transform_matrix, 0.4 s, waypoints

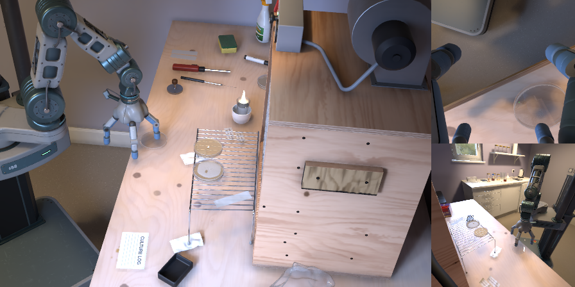R 247 361 41, -2 -1 -100, 46 89 -2, 144, tips 0 -81 158, 82 0 158, 0 82 158, -82 0 158. Camera 1534 -392 1302, -57 49 -66, 63 77 3
matrix: -0.889 0.456 -0.024 0.247 0.457 0.890 -0.010 0.361 0.017 -0.020 -1.000 0.041; gripper: 0.144; thumb: 0.000 -0.081 0.158; index: 0.082 0.000 0.158; middle: 0.000 0.082 0.158; ring: -0.082 0.000 0.158

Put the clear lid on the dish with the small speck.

matrix: -0.890 0.456 -0.024 0.231 0.456 0.890 -0.009 0.386 0.017 -0.019 -1.000 0.041; thumb: 0.000 -0.080 0.158; index: 0.082 0.000 0.157; middle: 0.000 0.082 0.157; ring: -0.082 0.000 0.157
